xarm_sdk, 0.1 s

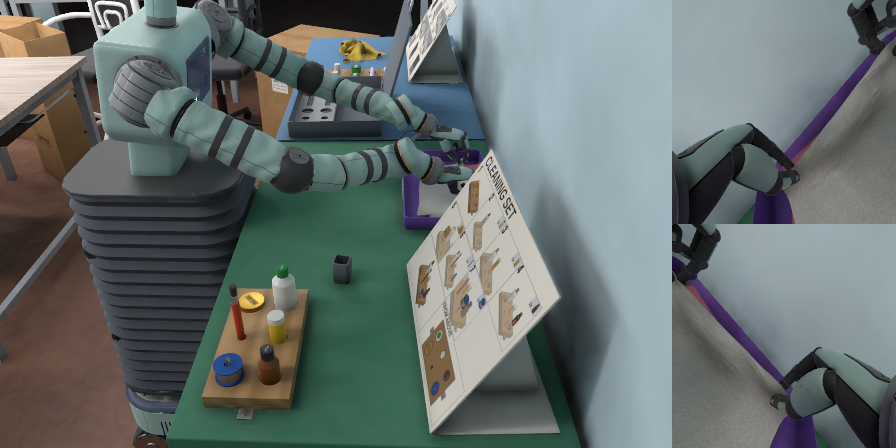R 716 -53 39, 40 4 -92, 91 8 40, 0, tips 11 33 103, 14 45 104, 6 38 53. L 718 143 39, 39 -4 -92, -91 10 -40, 0, tips 13 -32 104, 14 -45 105, 5 -38 53. Base. Camera 516 -1271 763, -8 84 -54, 100 7 -4
right.set_servo_cartesian([715.9, -52.9, 38.9, 156.3, 0.0, 95.2])
right.set_gripper_position(0)
right.move_thumb(11.2, 33.1, 103.2)
right.move_index(14.0, 44.7, 103.9)
right.move_middle(5.5, 37.6, 53.0)
left.set_servo_cartesian([718.0, 143.4, 38.6, -156.6, 0.2, -96.3])
left.set_gripper_position(0)
left.move_thumb(12.8, -31.7, 103.9)
left.move_index(13.8, -44.8, 104.7)
left.move_middle(5.5, -37.8, 53.0)
base.move(0.0, 0.0, 0.0)

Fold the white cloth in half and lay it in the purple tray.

right.set_servo_cartesian([718.3, -53.2, 36.9, 155.9, 0.1, 95.2])
right.move_thumb(13.9, 38.2, 101.6)
right.move_index(14.9, 40.4, 102.4)
right.move_middle(5.5, 37.6, 52.8)
left.set_servo_cartesian([720.2, 142.9, 36.7, -156.0, 0.2, -96.3])
left.move_thumb(13.0, -38.7, 101.7)
left.move_index(15.0, -37.8, 102.3)
left.move_middle(5.5, -37.7, 52.8)
base.move(0.1, 0.0, 0.0)
